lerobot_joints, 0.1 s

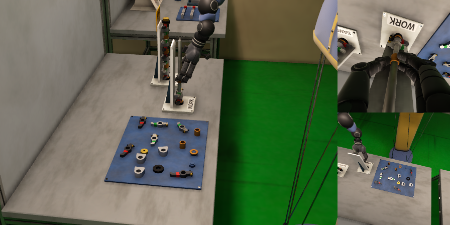R joints 86 71 -127 115 -32 -34 25, 633 -497 148, 41 -6 -91, -6 99 -9, 14, tips 0 -19 176, 15 17 177, -15 19 178. Torso joints 900. Base. Camera 666 1321 1022, 1 -86 -51, -100 -1 0
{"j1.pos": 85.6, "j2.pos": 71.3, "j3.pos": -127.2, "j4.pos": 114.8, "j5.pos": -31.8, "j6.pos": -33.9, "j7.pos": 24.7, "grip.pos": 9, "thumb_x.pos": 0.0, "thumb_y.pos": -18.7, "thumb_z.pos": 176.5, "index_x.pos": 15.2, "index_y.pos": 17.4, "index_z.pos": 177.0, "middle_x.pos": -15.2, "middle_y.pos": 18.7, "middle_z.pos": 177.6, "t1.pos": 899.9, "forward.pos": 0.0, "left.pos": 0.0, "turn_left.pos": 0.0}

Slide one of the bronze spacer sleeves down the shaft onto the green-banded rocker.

{"j1.pos": 79.5, "j2.pos": 70.5, "j3.pos": -124.1, "j4.pos": 112.4, "j5.pos": -27.8, "j6.pos": -34.4, "j7.pos": 21.7, "grip.pos": 0, "thumb_x.pos": 0.0, "thumb_y.pos": -12.5, "thumb_z.pos": 174.3, "index_x.pos": 15.2, "index_y.pos": 13.2, "index_z.pos": 176.6, "middle_x.pos": -15.2, "middle_y.pos": 12.0, "middle_z.pos": 175.2, "t1.pos": 902.0, "forward.pos": 0.0, "left.pos": 0.0, "turn_left.pos": 0.0}
